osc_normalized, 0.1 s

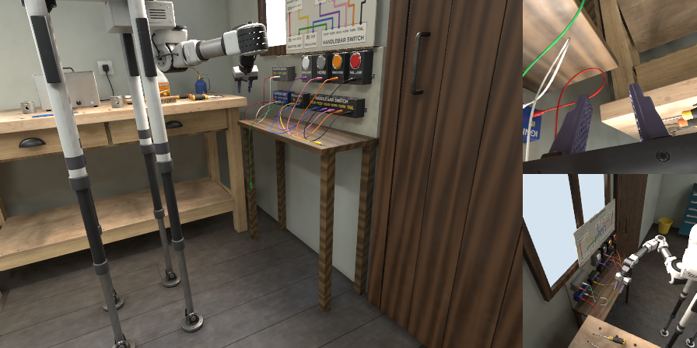R 612 144 942, 16 56 -81, -96 27 -1, 40. Base. Camera -113 -1271 1061, 46 82 -33, 86 -50 -5

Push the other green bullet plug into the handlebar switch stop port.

[-0.010, 0.004, -0.004, 0.000, 0.000, 0.000, 0.28, 0.000, 0.000, 0.000]
